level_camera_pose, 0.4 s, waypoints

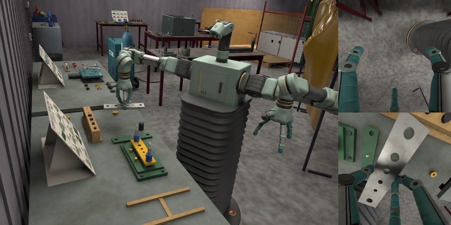R -214 586 1387, 0 100 1, -23 -1 97, 31, tips 0 -57 146, 4 4 146, -5 4 146. L 475 525 961, 0 100 0, -82 0 58, 142, tips 0 82 147, 71 -41 147, -71 -41 147. Base. Camera 753, 3 41 91, 100 -7 0
R446647597500600501477499597031t500500500i500500500m500500500 L619631490500600500418500558142t500500500i500500500m500500500 B500500500

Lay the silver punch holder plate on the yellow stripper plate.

R459644573500600500530500595039t500538492i468480465m532480466
